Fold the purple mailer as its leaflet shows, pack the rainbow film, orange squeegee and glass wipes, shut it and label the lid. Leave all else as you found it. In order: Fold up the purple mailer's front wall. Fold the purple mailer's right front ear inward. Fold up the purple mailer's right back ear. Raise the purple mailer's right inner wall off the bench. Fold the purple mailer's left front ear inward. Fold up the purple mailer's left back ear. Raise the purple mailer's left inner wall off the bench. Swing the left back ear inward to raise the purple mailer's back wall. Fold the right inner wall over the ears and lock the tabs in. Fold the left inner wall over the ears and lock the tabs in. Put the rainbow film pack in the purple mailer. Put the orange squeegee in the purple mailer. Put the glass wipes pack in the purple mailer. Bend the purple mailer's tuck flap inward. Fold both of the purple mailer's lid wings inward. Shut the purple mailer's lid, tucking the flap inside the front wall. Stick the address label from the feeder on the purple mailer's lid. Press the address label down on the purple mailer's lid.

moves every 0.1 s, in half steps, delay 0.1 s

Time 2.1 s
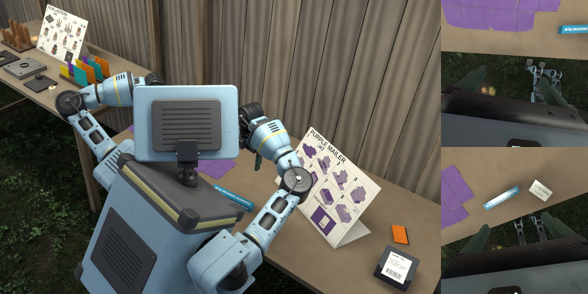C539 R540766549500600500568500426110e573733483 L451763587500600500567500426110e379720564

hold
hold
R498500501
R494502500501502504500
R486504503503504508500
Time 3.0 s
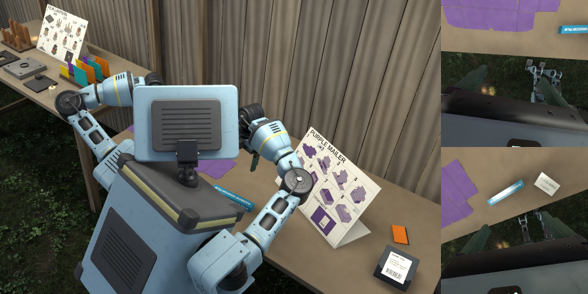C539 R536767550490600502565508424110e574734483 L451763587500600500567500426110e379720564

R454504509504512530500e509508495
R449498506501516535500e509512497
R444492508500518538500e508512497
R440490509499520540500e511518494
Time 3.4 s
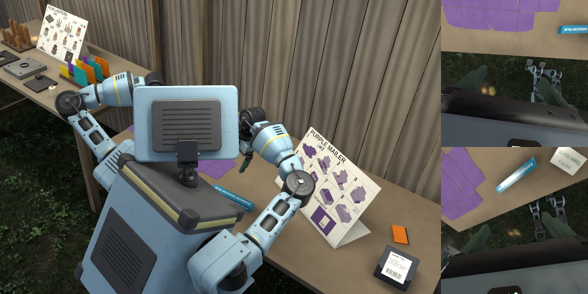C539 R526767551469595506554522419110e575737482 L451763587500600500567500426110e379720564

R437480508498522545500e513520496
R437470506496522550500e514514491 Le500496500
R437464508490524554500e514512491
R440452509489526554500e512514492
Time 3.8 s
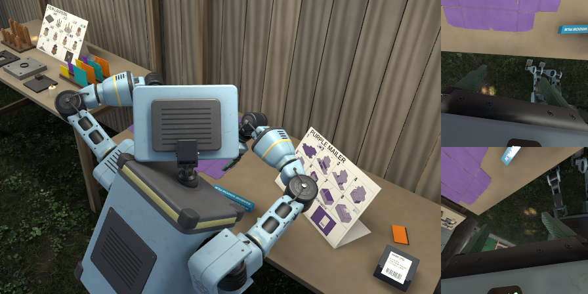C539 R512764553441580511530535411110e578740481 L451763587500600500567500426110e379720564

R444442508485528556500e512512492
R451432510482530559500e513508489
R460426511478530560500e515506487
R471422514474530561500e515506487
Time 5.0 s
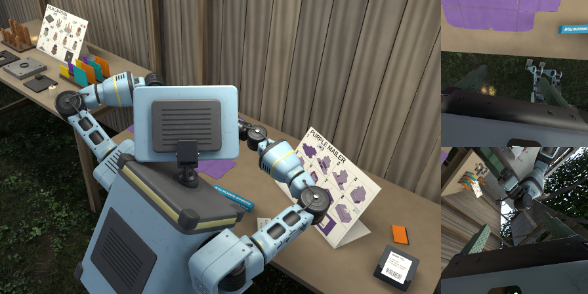C539 R502722567418488556457448426110e587743472 L451763587500600500567500425110e379720564

R564516540442536559500
R566534533440536556500
R568552526439536552500e511502484
R566568516439538550500e511504484
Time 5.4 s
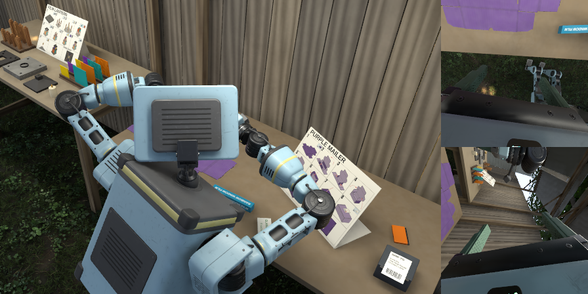C539 R515724575444487581476408469110e590743468 L451763587500600500567500426110e379720564

R563584505436538549500e513502481
R558594491437538544500e513502481
R553602476437536538500e511498482
R547608463437536533500e511498482
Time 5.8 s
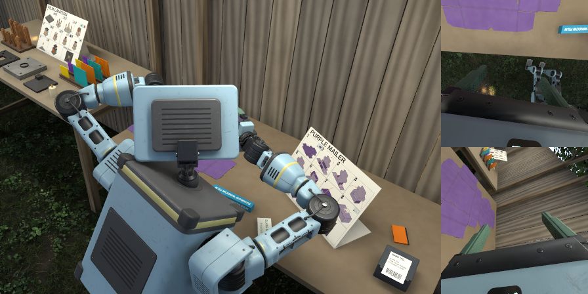C539 R529742576469513594510402517110e592744464 L451763587500600500567500426110e379720564

R541606451439536531500e508496485
R536606437437536527500e506500487
R530598427440534522500
R525594418442532517500
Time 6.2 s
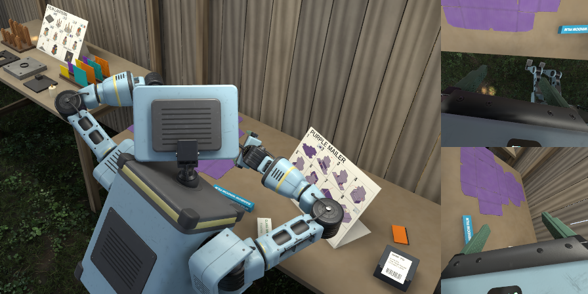C539 R538765565486551585542425551110e595744460 L451763587500600500567500426110e379720564

R521582411445530512500
R518572408448528509500
R515562406449526506500
R514552409453522505500e505504490
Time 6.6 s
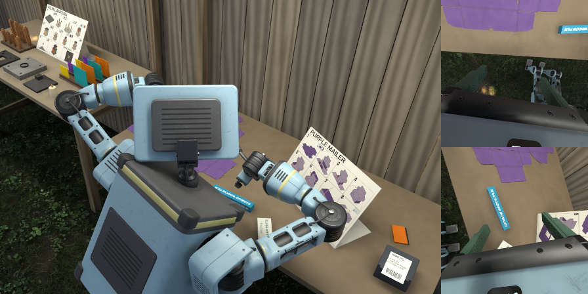C539 R543784546496580559563455564110e596744457 L451763587500600500567500426110e379720564

R513542411456520502500e507508489
R512534416460518501500
R508524423466516499500
R509518432470512497500
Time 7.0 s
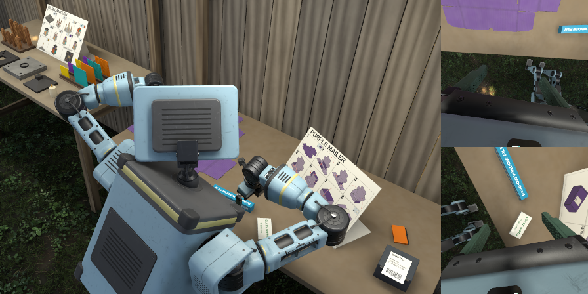C539 R545793526501595530574479564110e598745454 L451763587500600500567500426110e379720564

R507514439472510497500
R506510448476508497500e501504497
R505506458482506497500
R504504467485504499500
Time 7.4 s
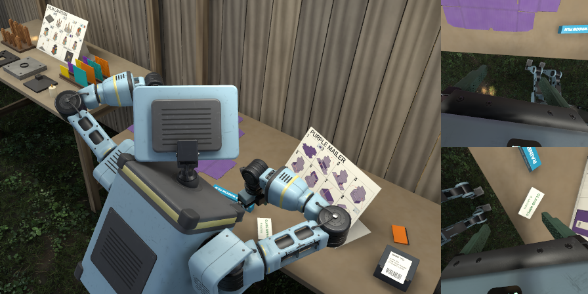C539 R547797512505599510579490561110e598744452 L451763587500600500567500426110e379720564

R503502476489504497500
R503502489
R501500496497500499500
hold
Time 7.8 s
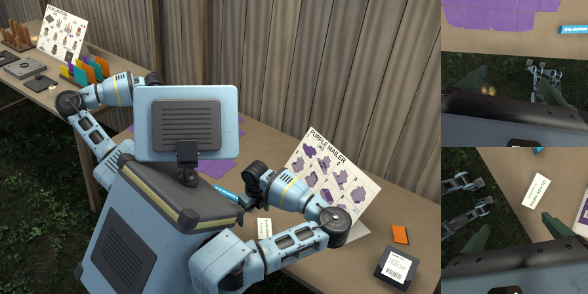C539 R548797507506600502580494559110e598744452 L451763587500600500567500426110e379720564

hold
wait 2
B501503501
B501506502
B502510503
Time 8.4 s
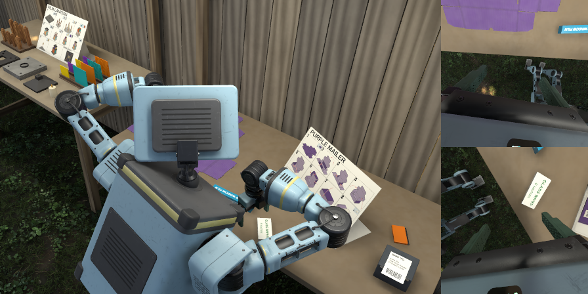C539 R548797507506600501580494559110e598744452 L451763587500600500567500426110e379720564

B503513504
B504516505
B504519506
B505522507
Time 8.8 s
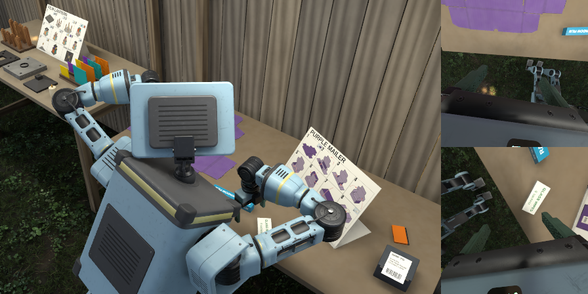C539 R544797513506600501579494560110e595744459 L447763592500600500568500426110e375720568

B505524508
B506527509
B507529510
B507532511
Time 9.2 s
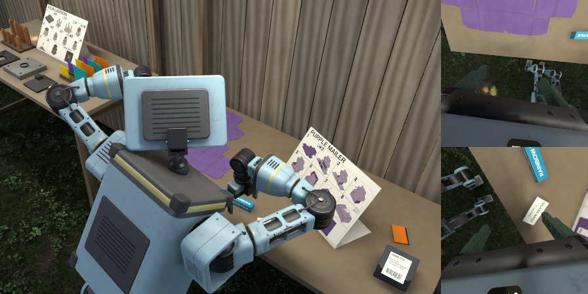C539 R537797524506600501578494562110e590744471 L438763601500600500569500428110e366720575

B507534511
B507535511
B508536512
B508537512
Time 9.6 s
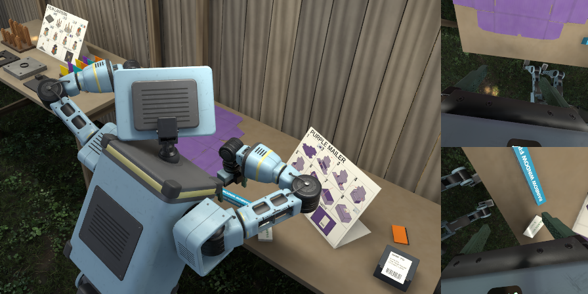C539 R527797539506600502576494565110e582744488 L425763613500600500572500430110e355720584

B508538513
B508539513
B509539513
B509539512
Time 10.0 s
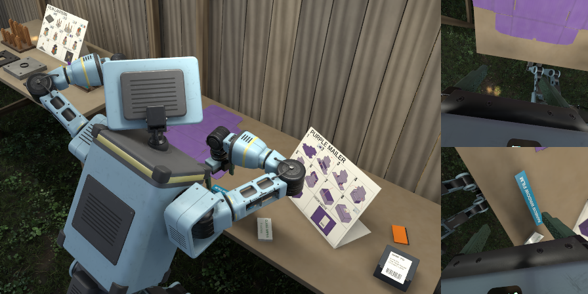C539 R515797556506600502573494568110e572744507 L411763626500600500574500433110e341720594

L502500499 B508538512
B508538513
B508537513
B508536512
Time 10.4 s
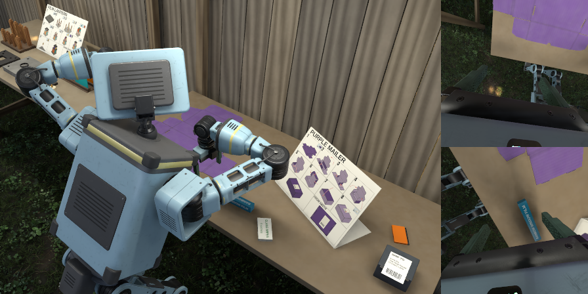C539 R502797573506600502571494571110e561744526 L395763638500600500577500436110e327720604

B507534511
B507532510
B507530510
B506528509
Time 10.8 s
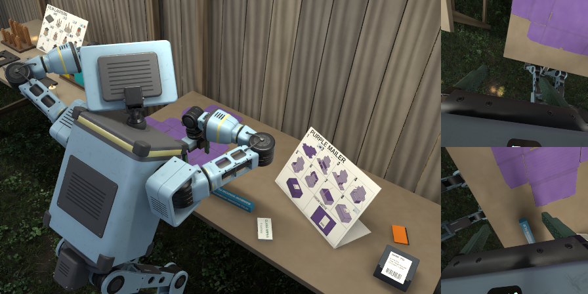C539 R490797588506600502568494573110e550744543 L381763649500600500579500439110e314720613

B506526508
B505523508
B504520507
B504517506
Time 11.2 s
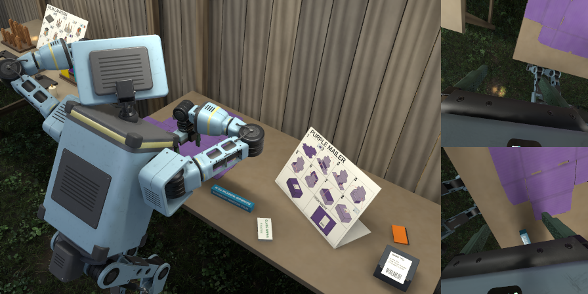C539 R481797599506600502566494575110e542744555 L370763657500600500581500441110e304720619

B504514504
B503511503
B501508503
B501504502
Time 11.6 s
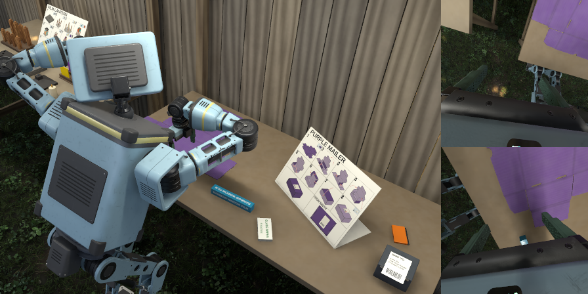C539 R476797605506600502565494576110e537744562 L364763662500600500582500442110e299720622

hold
hold
hold
hold
